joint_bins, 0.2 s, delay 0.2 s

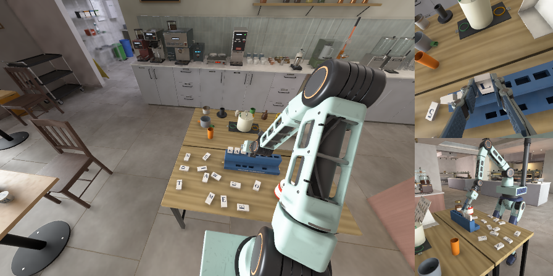R joints 17 43 13 123 -6 -25 0, 599 -23 159, 65 7 -76, -4 -99 -12, 31. Torso joints 379. Base. Camera 0 146 822, 70 9 -71, 13 -99 0

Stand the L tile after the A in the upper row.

124 141 124 136 130 89 122 39 128 128 128 128
